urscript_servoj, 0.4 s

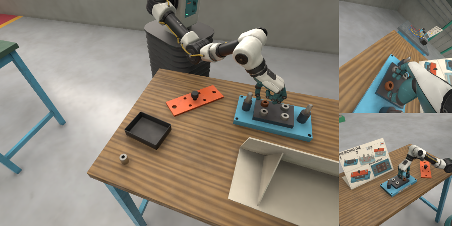R joints 68 1 66 19 -91 -24, 711 -179 79, 3 2 -100, 87 50 3, 41, tips 15 19 124, 24 75 125, 6 75 125, -10 40 66, -21 39 60. Torso joints 239. Base. Camera 938 -792 637, -56 38 -74, 63 78 -7
servoj([1.1787, 0.0103, 1.1543, 0.3270, -1.5893, -0.4224])
rq_move(145)
set_thumb([0.015, 0.019, 0.124])
set_index([0.024, 0.075, 0.125])
set_middle([0.006, 0.075, 0.125])
set_ring([-0.010, 0.040, 0.066])
set_little([-0.021, 0.039, 0.060])
set_torso([0.239])
set_base([0.000, 0.000, 0.0000])

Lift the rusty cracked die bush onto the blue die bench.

servoj([1.1417, 0.0073, 1.1560, 0.3230, -1.5558, -0.4323])
set_thumb([0.015, 0.018, 0.124])
set_middle([0.007, 0.075, 0.125])
set_base([0.000, 0.000, 0.0002])
